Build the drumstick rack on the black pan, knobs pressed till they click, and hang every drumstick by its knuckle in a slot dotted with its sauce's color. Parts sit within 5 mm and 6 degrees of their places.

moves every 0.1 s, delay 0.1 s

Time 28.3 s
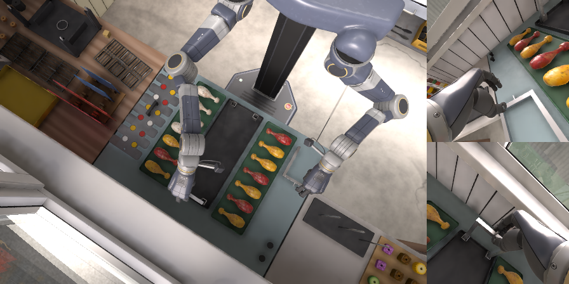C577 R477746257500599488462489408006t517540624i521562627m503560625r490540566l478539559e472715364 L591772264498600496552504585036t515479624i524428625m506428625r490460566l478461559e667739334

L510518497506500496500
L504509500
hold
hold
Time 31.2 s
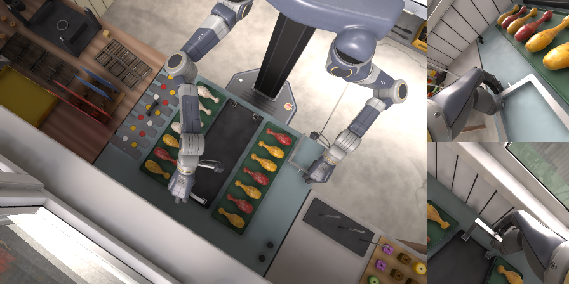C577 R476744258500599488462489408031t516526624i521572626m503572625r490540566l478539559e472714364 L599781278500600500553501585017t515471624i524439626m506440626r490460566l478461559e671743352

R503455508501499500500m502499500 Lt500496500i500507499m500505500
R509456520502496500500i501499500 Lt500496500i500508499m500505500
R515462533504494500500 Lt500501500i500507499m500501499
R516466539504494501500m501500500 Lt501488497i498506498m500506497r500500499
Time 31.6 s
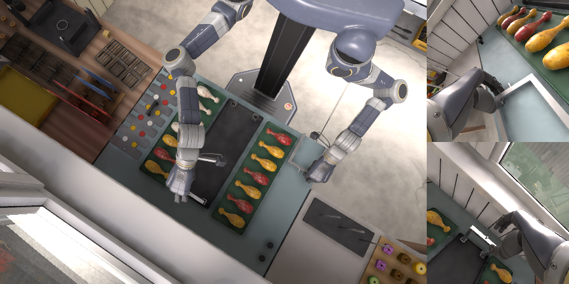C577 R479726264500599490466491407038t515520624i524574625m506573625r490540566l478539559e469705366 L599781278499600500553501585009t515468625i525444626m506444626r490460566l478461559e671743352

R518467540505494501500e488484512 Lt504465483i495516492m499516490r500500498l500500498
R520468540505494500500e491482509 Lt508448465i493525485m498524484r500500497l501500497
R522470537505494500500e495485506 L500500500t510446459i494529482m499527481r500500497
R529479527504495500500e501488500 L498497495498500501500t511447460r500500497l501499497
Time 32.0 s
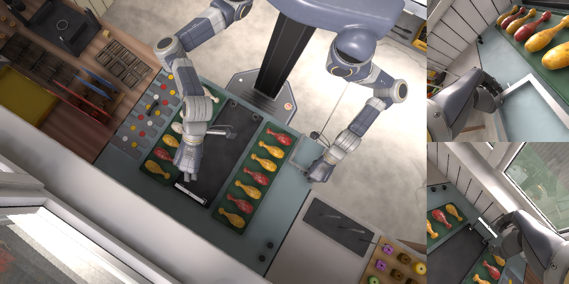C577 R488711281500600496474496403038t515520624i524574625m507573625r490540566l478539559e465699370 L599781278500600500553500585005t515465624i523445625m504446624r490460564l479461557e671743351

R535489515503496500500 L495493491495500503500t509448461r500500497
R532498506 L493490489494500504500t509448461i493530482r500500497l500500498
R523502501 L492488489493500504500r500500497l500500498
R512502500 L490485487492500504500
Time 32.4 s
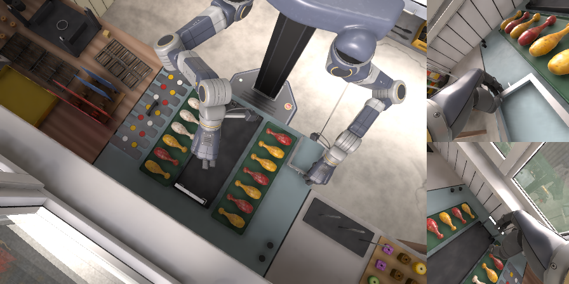C577 R501707286499600500479500402038t515520624i524574625m507573625r490540566l478539559e468696367 L597779273495600493553509585005t516465623i524445625m506445624r491460560l479460554e670745351

L488480485491499505500r500499498l500499498
L486470485492499504500e497498483
L483461487494499503500e498491472
L479457490493498503500m498527482r499499499l500499499e494492469
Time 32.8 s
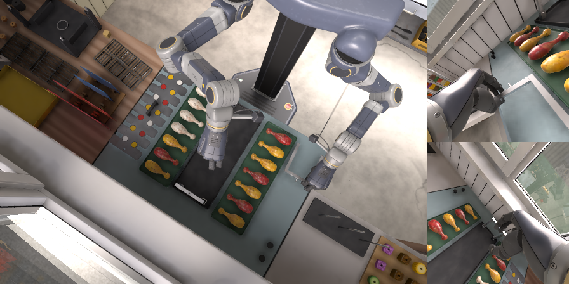C577 R503708286500600500479500402038t515520624i524574625m507573625r490540566l478539559e468697366 L590766265489597480551523583005t516465623i524445625m506445624r491459558l479459552e668744344

L475457494491497503500e490497471
L469461501488496504500e484505475
L465468506485494505500r500499499l500500499e477514479
L463473509484493505500
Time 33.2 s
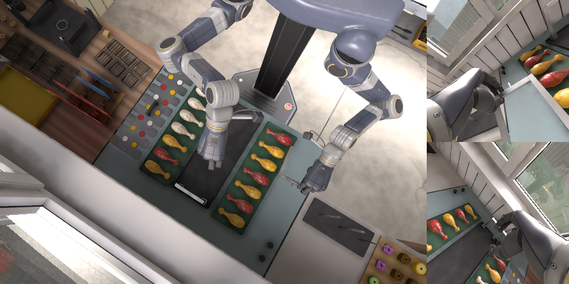C577 R503708286500600500479500402038t515520624i524574625m507573625r490540566l478539559e468697366 L577749263485591462543541580005t515465623i524445625m506445624r490459557l478458551e661746333

L463475511484494505500
L464476511484494505500
L465477511483494505500
L465479512483494506500e463513483
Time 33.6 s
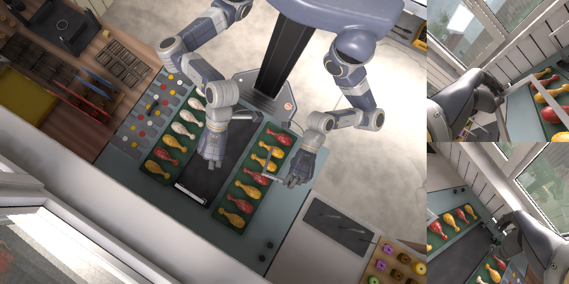C577 R503708286500600500479500402038t515520624i524574625m507573625r490540566l478539559e468697366 L562739266483580442533560573005t515465623i524445625m506445624r490458556l478458551e645755325

L465481512483495506500
L466482513483496505500
L467484514483496506500
L468486514483497506500e470504492
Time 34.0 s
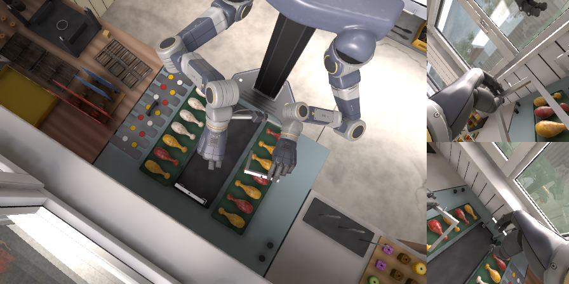C577 R503708286500600500479500402038t515520624i524574625m507573625r490540566l478539559e468697366 L545730272481558421521581555005t515465623i524445625m506445625r490458556l478458551e629759320

L469487515482498506500e473500491
R500500501 L469489516482498506500e473499491
L469491516483498506500e472499492
L470490516483499506500e472497492
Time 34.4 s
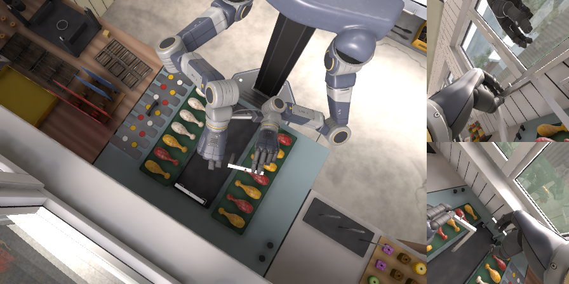C577 R503708286500600500479500402038t515520624i524574625m507573625r490540566l478539559e468696366 L531725278480534408512594532005t515465623i524446625m506445625r490458556l478458551e617759316

L471491515483499506500e472495492
L472492515483499506500e471494492
L473492514485500506500e472493493
L479494511489500504500
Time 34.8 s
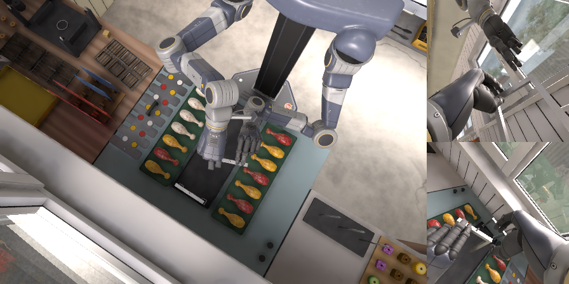C577 R503708286500600500479500402038t515520624i524574625m507573625r490540566l478539559e468697366 L518720284479508403502600508005t515465623i524446625m506445625r490458556l478458551e604757313

L487495508492500503500
L495497504
L499499501499500500500
hold
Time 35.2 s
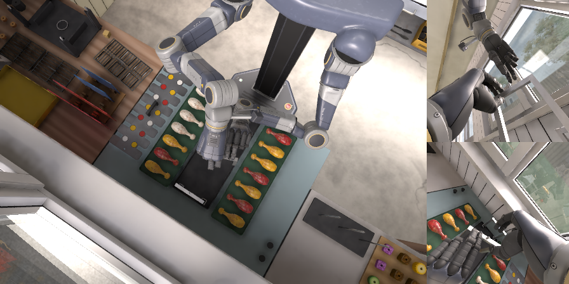C577 R503708286500600500479500402038t515520624i524574625m507573625r490540566l478539559e468697366 L514719285479500402500600500005t515465623i524446625m506445625r490458556l478458551e600755312

L501499501
hold
hold
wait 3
R501504501501500498500t500505500i500495500m500495500
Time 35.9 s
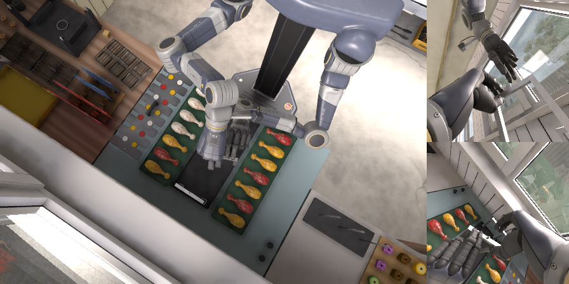C577 R503708286500600500479500402038t515520624i524574625m507573625r490540566l478539559e468697366 L514719285479500402500600500005t515465623i524446625m506445625r490458556l478458551e600755312

R502510501502501497500
R502516501502501497500t500505500i500495500m500495500
R502519501502501498500t500503499i500498499m500498499
R501517501t501514497i499494499m500493498r500501498l501500498
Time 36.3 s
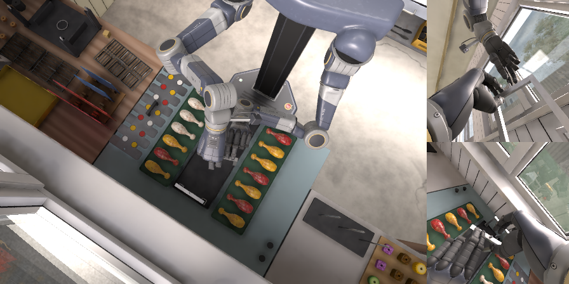C577 R504714286504600503478503403028t515526624i524568625m507568625r490540566l478539559e468701366 L514719285479500402500600500005t515465623i524446625m506445625r490458556l478458551e600755312

R501512501t500504499i500498500m500497499r500501500l501500500e497506503
R501506501t501513497i499493499m499493498r500500498l500500499
Rt499493502i501502501m500503502r500500501l500500501
Rm500504502
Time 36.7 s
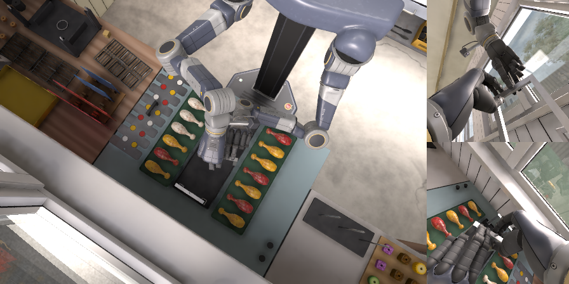C577 R504718286504600503477504403012t516535623i523563624m506562624r490540565l479539559e467702367 L514719285479500402500600500005t515465623i524446625m506445625r490458556l478458551e600755312

Rt499490502
Rt501506500i497494500m498492500
Rt502516499i498493500m498491499
Rt502515499i498493500m498490498
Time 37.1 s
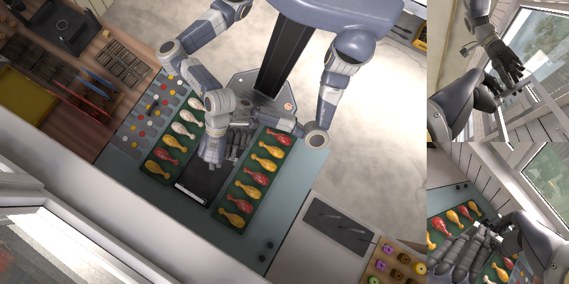C577 R504718286504600503477504403012t516534624i522562626m505560626r490540566l479539559e467702367 L514719285479500402500600500005t515465623i524446625m506445625r490458556l478458551e600755312

Rt501510499i499491498m500489496
Rt501514496i499489497m500488494
Rt502520493m501487493
Rt502525491i499491497m501487493
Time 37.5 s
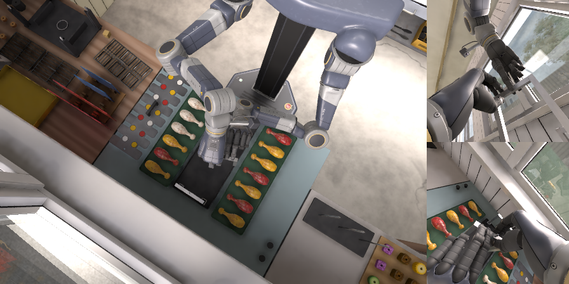C577 R504718286504600503477504403007t516536625i521558626m504557625r490541566l479539559e467702367 L514719285479500402500600500005t515465623i524446625m506445625r490458556l478458551e600755312

Rt502528490
Rt501528489
Rt501529488
hold
hold
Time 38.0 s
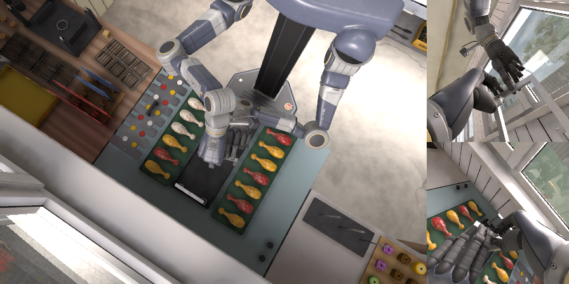C577 R504718286504600503478504403006t515537625i521559626m504558625r490541566l479539559e467702367 L514719285479500402500600500005t515465623i524446625m506445625r490458556l478458551e600755312

L501499502t503469486i496516493m499515492
Lt501500500i500501500m500501500
L501499502t500501500i500499500m501499500
Lt501502500i500497500m501497500
Lt500502499i500496499m500496499
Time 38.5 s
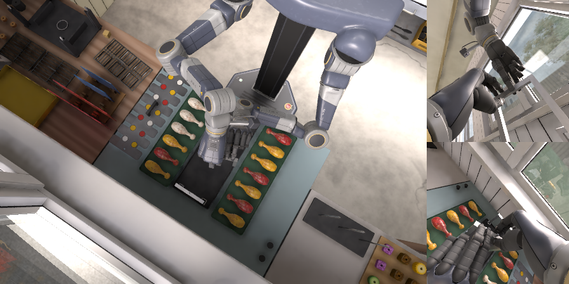C577 R504718286504600503477504403006t516537625i521559626m504558625r490541566l479539559e467703367 L514719286479500402500600500010t515469624i524444625m506443625r490458556l478458551e600755312

L501500503t500505500i500491500m500492500r500501502l500501501
L503500512t500512500i500485500m501486500l501503503
L507499520501500500500t500510500r500501506l501502505
L518498518506502498500t500505500r500501504
